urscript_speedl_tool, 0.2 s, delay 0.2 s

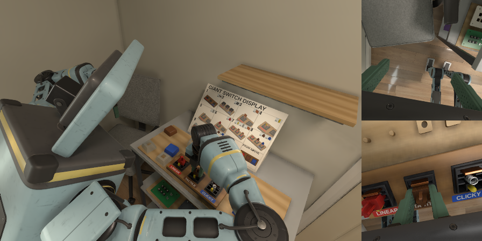R 97 592 433, 0 100 0, 74 0 -67, 27. L -362 536 772, 0 100 0, 74 0 -67, 110. Base. Camera 658, 3 60 80, 100 -5 0

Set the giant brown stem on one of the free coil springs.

speedl(in_tool([0.000, 0.000, 0.000, 0.00, 0.00, 0.00]), a=5) # right
rq_move(159) # right
speedl(in_tool([0.000, 0.000, 0.000, 0.00, 0.00, 0.00]), a=5) # left
rq_move(0) # left
set_base([0.000, 0.000, 0.00])
